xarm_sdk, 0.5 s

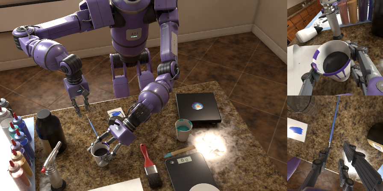R 467 -342 114, 0 0 -100, 24 -97 0, 32. L 729 -297 69, 35 -81 -47, -93 -34 -11, 63. Camera 1457 -260 1042, -72 16 -67, 24 97 -3
right.set_servo_cartesian([466.9, -342.2, 114.3, -180.0, 0.0, 14.0])
right.set_gripper_position(211)
left.set_servo_cartesian([729.4, -297.2, 69.1, -167.0, -61.2, -81.5])
left.set_gripper_position(415)

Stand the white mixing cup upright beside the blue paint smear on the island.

right.set_servo_cartesian([466.9, -342.1, 114.1, -180.0, 0.0, 14.0])
left.set_servo_cartesian([729.5, -297.4, 88.4, -166.8, -61.2, -81.6])
left.set_gripper_position(405)
